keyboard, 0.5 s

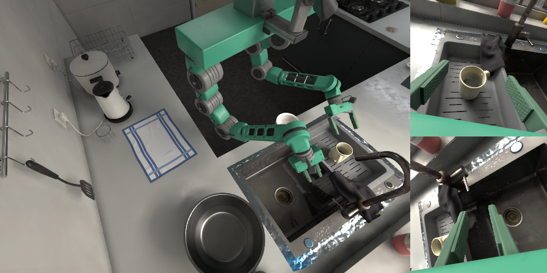R 403 796 275, 48 77 -42, -87 34 -36, 34. L 656 854 543, 26 42 -87, -96 0 -28, 102. Base. Camera 975, -5 85 52, 100 6 0

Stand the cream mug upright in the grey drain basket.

esc
